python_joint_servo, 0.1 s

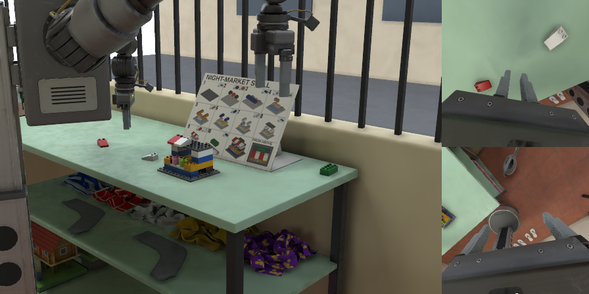R joints 132 40 -116 117 -78 29 163, 459 -292 363, 0 0 -100, 0 -100 0, 110. L joints 101 91 -121 120 -73 -10 -82, 293 541 102, 0 0 -100, -34 -94 0, 22. Torso joints 766. Base. Camera -45 -1346 560, 33 90 -27, 94 -34 0
right.servo_j([2.305, 0.700, -2.032, 2.044, -1.359, 0.503, 2.840])
right.gripper.move(0.110)
left.servo_j([1.770, 1.585, -2.116, 2.090, -1.266, -0.169, -1.435])
left.gripper.move(0.022)
torso.move(0.766)
base.move(0.000, 0.000, 0.000)

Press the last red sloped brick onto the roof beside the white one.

right.servo_j([2.304, 0.699, -2.033, 2.043, -1.359, 0.503, 2.839])
left.servo_j([1.742, 1.700, -2.093, 1.959, -1.249, -0.148, -1.516])
